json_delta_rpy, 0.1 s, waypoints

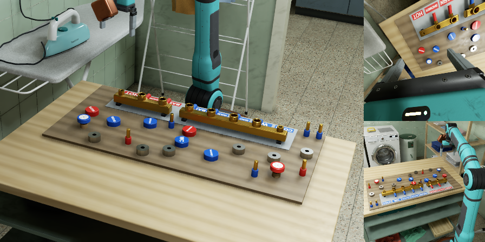R 652 -55 311, 0 0 -100, 0 100 0, 110. Base. Camera 2187 1045 1004, -77 -42 -48, -50 86 6

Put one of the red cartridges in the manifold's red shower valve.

{"arm": {"position": {"x": -1.5, "y": -1.0, "z": 0.8}, "rotation": {"roll": 0.0, "pitch": -0.1, "yaw": 0.0}}, "base": {"forward": 15.5, "left": 40.8, "turn_left": 0.0}}
